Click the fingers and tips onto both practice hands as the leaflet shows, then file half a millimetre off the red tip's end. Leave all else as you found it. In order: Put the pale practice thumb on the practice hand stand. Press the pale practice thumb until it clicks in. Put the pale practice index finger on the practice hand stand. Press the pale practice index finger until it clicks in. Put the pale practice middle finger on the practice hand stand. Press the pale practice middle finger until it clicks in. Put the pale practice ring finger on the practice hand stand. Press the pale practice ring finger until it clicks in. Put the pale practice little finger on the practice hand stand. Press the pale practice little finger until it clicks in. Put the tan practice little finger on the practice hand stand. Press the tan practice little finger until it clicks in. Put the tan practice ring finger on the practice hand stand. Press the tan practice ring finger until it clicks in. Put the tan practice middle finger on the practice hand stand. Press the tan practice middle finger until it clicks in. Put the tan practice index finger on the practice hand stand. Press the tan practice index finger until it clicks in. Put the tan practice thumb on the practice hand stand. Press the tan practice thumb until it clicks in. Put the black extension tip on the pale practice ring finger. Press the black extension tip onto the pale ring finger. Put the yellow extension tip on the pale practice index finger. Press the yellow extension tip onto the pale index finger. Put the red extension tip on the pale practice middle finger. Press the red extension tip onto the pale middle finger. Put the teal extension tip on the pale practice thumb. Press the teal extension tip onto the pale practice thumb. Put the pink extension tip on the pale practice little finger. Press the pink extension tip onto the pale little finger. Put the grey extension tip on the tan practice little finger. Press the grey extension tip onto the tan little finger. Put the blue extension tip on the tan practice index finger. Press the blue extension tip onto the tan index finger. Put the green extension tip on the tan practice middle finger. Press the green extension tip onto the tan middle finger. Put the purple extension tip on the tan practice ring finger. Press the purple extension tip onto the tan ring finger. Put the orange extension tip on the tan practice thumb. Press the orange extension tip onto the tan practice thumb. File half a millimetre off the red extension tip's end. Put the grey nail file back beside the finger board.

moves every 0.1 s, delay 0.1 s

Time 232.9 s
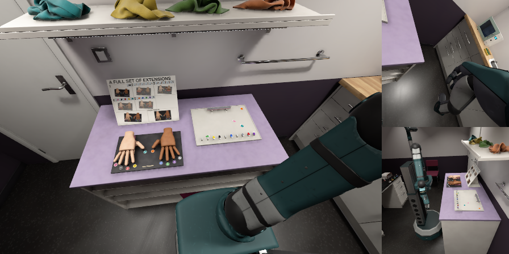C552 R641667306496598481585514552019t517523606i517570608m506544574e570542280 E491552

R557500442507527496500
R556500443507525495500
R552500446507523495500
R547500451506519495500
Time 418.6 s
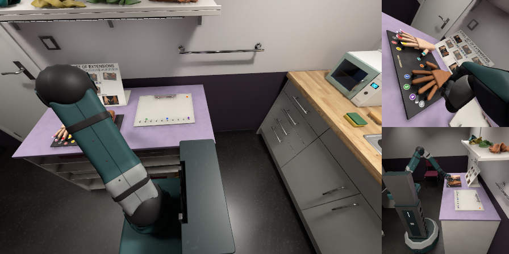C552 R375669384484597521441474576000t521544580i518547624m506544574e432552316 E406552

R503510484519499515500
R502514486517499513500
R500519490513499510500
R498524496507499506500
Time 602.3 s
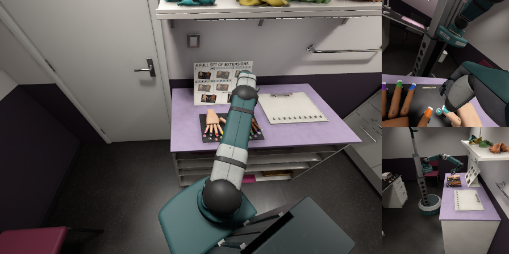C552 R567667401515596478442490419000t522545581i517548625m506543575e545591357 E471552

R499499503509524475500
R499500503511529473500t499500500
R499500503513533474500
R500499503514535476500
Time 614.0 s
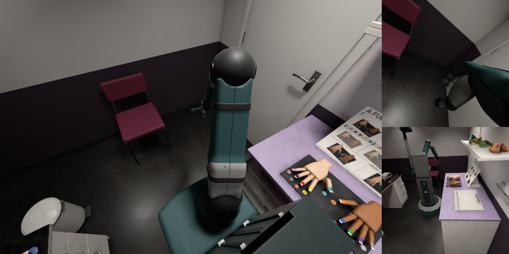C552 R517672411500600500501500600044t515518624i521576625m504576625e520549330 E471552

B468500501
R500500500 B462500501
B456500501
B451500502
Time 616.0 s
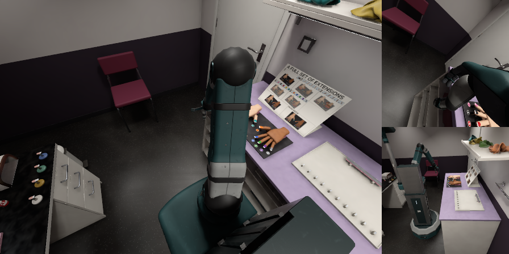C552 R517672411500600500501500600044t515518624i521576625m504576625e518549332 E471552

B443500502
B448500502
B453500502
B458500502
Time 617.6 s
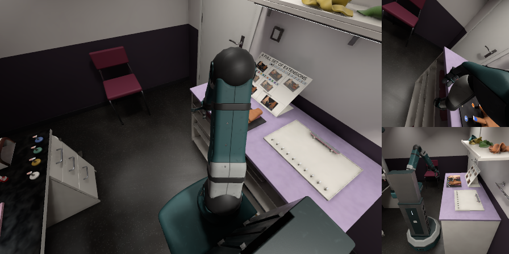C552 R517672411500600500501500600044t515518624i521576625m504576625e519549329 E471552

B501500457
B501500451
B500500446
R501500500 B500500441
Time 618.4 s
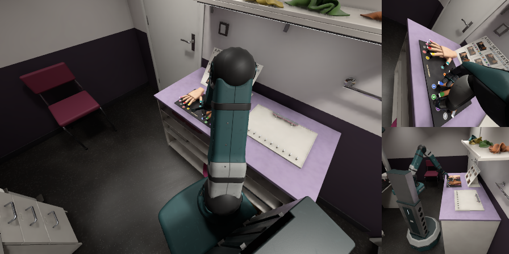C552 R518672411500600500501500600044t515518624i521576625m504576625e519549329 E471552

B500500421
R501500500500500500500 B500500419
B500500417
B500500416
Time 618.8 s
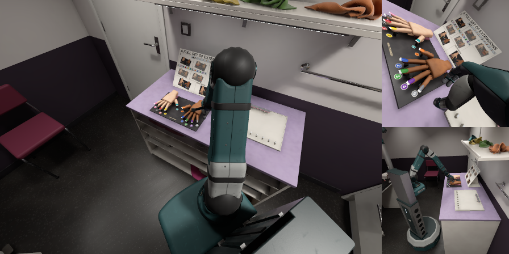C552 R518672411500600500501500600044t515518624i521576625m504576625e518549329 E471552

B500500415
B500500414
B500500415
B500500416
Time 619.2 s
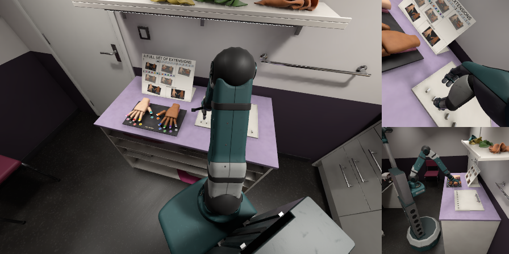C552 R518672411500600500501500600044t515518624i521576625m504576625e518549329 E471552

B500500417
B500500420
B500500423
B500500426
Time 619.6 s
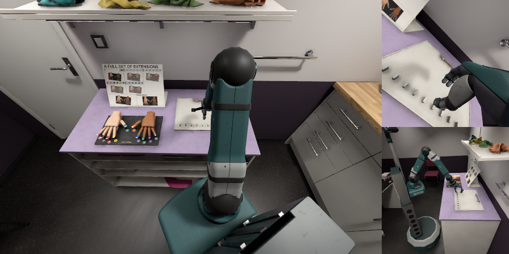C552 R518672411500600500501500600044t515518624i521576625m504576625e519549329 E471552

B501500429
B501500434
R500500500 B500500439
B500500444
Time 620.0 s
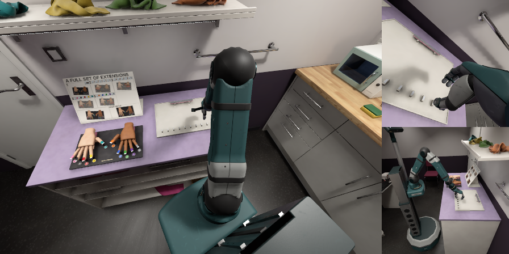C552 R518672411500600500501500600044t515518624i521576625m504576625e519549329 E471552

R500499499 B500500449
B500500455
B500500461
R500500500 B500500468
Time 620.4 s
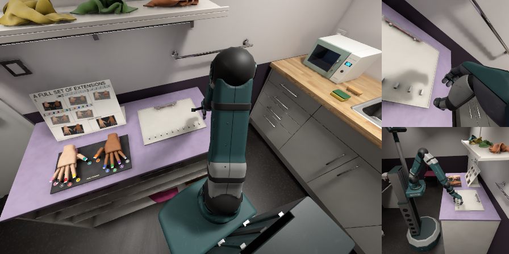C552 R518672411500600500501500600044t515518624i521576625m504576625e520549329 E471552

B500500474
B500500481
R500500500 B500500488
R499500500
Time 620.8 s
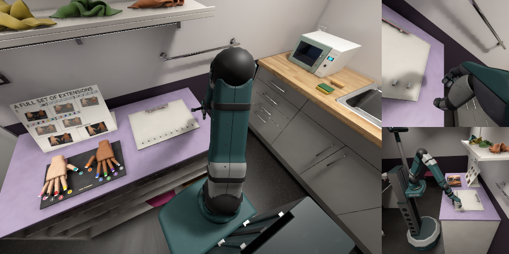C552 R517672411500600500501500600044t515518624i521576625m504576625e520549329 E471552

hold
hold
hold
R491501503500498500500
R478502508500496500500
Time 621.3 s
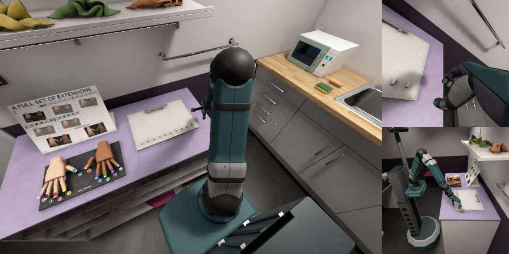C552 R517672411500600500501500600044t515518624i521576625m504576625e520549329 E471552

R461503514500492500500
R448503520500490500500
R439503523500489501500
R435502523500489501500
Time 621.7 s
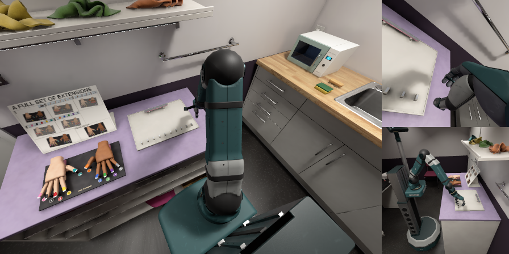C552 R499673418500600500488500599044t515518624i521576625m504576625e512554335 E471552

R433501524500489501500
R433501524501490501500
R432501524501490501500
R432501524500491501500
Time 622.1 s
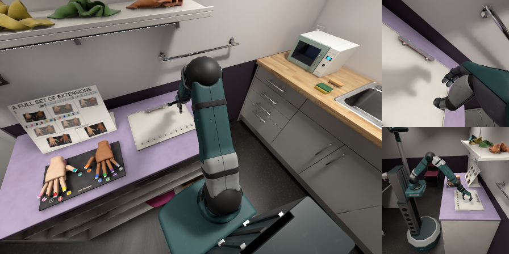C552 R472674429499600499473500596044t515518624i521576625m504576625e500562341 E471552

R434502523500492501500
R438504521501493501500
R448508518501494501500
R459512514501496501500
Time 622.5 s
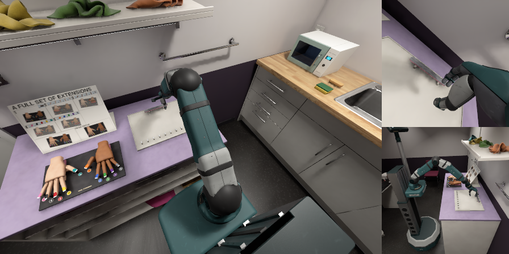C552 R448675437499600499463501593044t515518624i521576625m504576625e492572346 E471552

R470516510501497501500
R479518507501498501500
R486515505
R491510503500499500500
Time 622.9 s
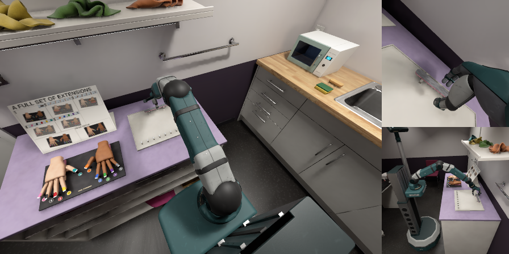C552 R434682442498600499458500591044t515518624i521576625m504576625e485584350 E471552

R496505501
hold
hold
hold
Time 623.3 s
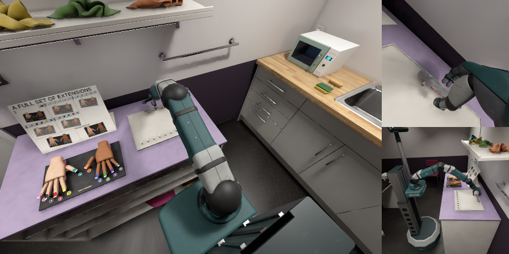C552 R432684443498600499457500590044t515518624i521576625m504576625e484587351 E471552

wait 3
R500501503t500504500i500498500m500499500
R499503507t501516498i499490499m500495499
R499508511501500500500t501507500i500496500m500498500
R500512511t501517496i500489498m500493499
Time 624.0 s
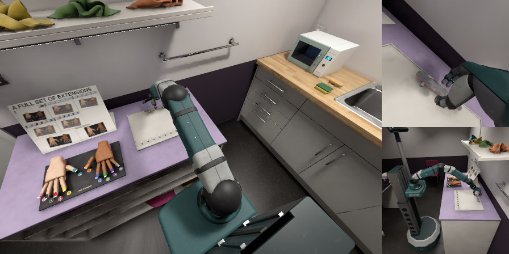C552 R432686446498600499457500590029t516528623i521569625m504573625e483591353 E471552

R500513508t500493501i500504501m500500501
R500512504t499491501i500505501
R500510502
R501507501
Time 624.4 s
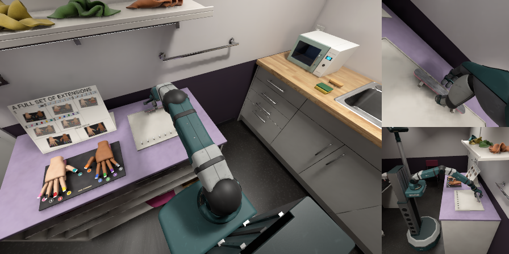C552 R432691448499600499457500590034t515523624i521572625m504573625e483596354 E471552

hold
R500500500
hold
hold
Rt500505500i500495500m500495500
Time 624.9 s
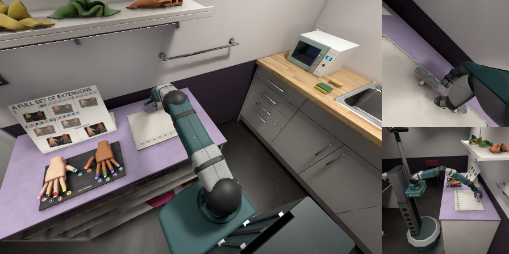C552 R432692448499600500457500590037t515521624i521573626m504573626e483597355 E471552

hold
Rt500505500i500494500m500494500
Rt500504500i500494500m500494500
Rt500504500i500494500m500494500
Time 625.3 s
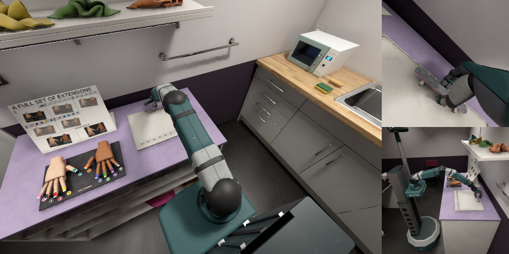C552 R432692448499600500457500590026t515526624i521567626m504567626e483597355 E471552

Ri500494500m500494500
Rt500504500i500494500m500494500
Rt500499500i500496500m500499500
Rt501510497i500494497m500497498
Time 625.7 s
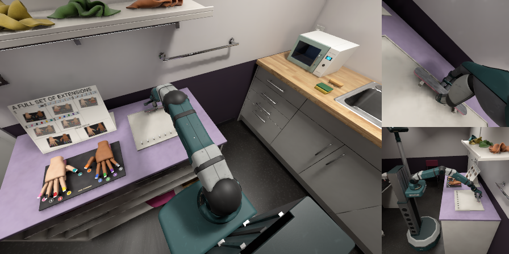C552 R432692448498600500457500590018t515528625i521561626m504561626e483597355 E471552

Rt502521493i499488495m500494497
Rt503529489i499484493m500491496
hold
Ri499482493m501490496
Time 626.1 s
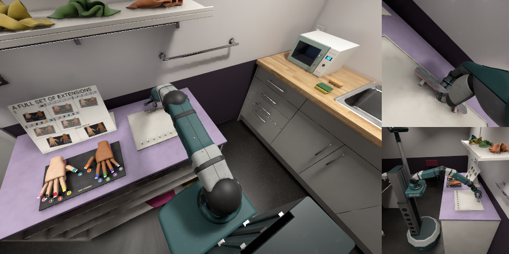C552 R432692448499600500457500590013t515532623i521560625m503560625e483597355 E471552

hold
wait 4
R500497500
R500493500
R501487499
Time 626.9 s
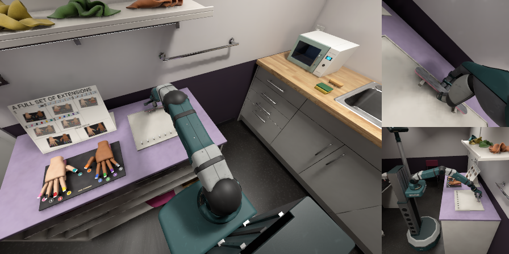C552 R432691448498600500457500590012t515532623i520559625m504559625e483596354 E471552

R503480499
R508468497500500499500
R513458494500499498500
R523453489501497496500
